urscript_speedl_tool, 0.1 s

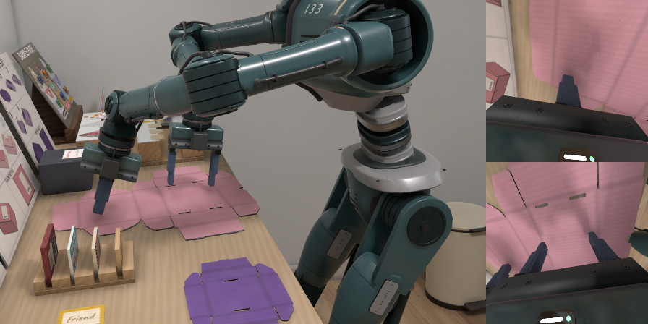R -135 416 1212, -17 98 -6, 94 18 28, 80. L -310 423 1091, -34 94 -7, 92 35 18, 0. Base. Camera 451, -2 30 95, 100 5 0

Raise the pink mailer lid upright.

speedl(in_tool([-0.007, 0.007, 0.044, 0.00, 0.00, 0.00]), a=5) # right
rq_move(70) # right
speedl(in_tool([-0.003, 0.009, 0.044, 0.00, 0.00, 0.00]), a=5) # left
rq_move(255) # left
set_base([0.000, 0.000, 0.00])
